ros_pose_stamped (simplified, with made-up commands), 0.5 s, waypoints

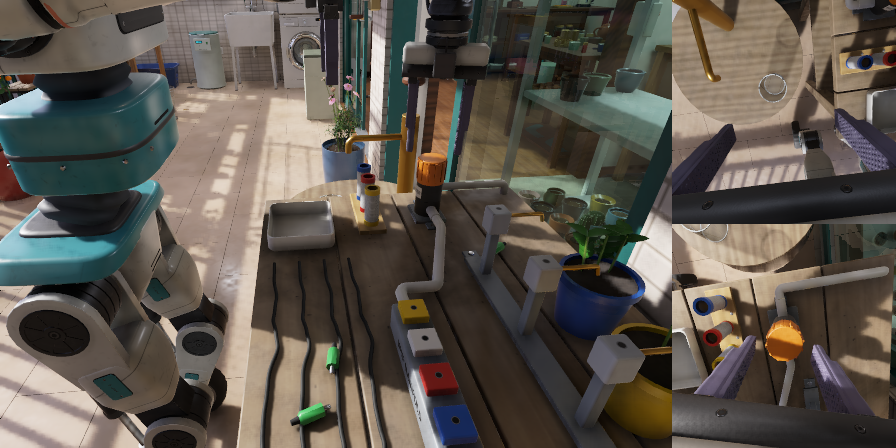R 596 -9 144, 0 0 -100, 95 -30 0, 72. L 430 227 229, 0 0 -100, 0 -100 0, 128. Camera 361 -684 401, 7 85 -52, 100 -9 -1
right_pose: {position: {x: 0.5963, y: -0.0086, z: 0.1439}, orientation: {x: -0.806, y: -0.592, z: 0.002, w: 0.000}}
right_gripper: {position: 0.0716}
left_pose: {position: {x: 0.4299, y: 0.2267, z: 0.2289}, orientation: {x: 1.000, y: 0.001, z: 0.001, w: 0.000}}
left_gripper: {position: 0.1280}

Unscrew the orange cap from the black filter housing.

right_pose: {position: {x: 0.5974, y: -0.0099, z: 0.0971}, orientation: {x: -0.886, y: -0.463, z: 0.002, w: 0.001}}
left_pose: {position: {x: 0.4300, y: 0.2269, z: 0.2289}, orientation: {x: 1.000, y: 0.001, z: 0.000, w: 0.000}}
